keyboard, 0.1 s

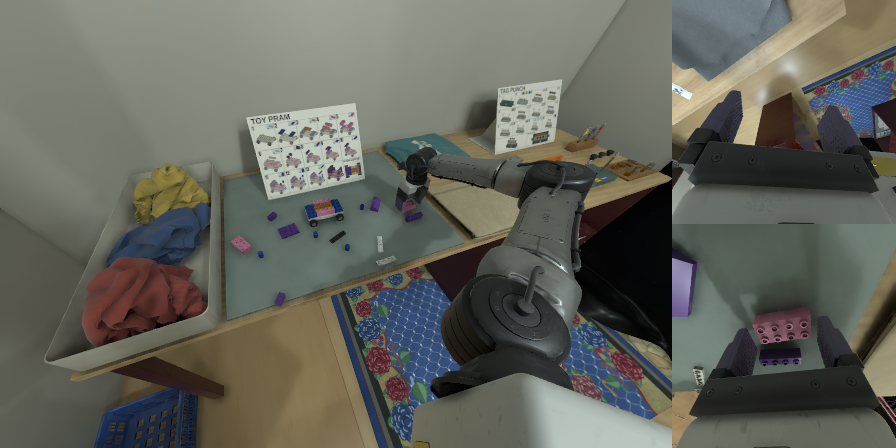R 271 556 628, 0 100 0, 88 0 47, 75. L -354 291 -420, 0 100 0, 36 0 93, 94. Head -69 47. Camera 598, 0 73 68, 100 0 0

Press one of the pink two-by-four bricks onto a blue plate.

R> f4
